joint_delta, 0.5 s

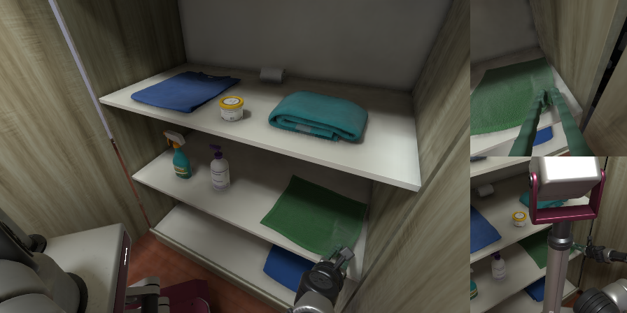R joints 49 92 59 95 -6 -13 96, 731 31 57, 72 48 -50, 56 -83 2, 7. Torso joints 8. Camera 356 -238 693, 19 77 -61, 96 -26 -4

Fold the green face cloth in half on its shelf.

R486414486634494403462493
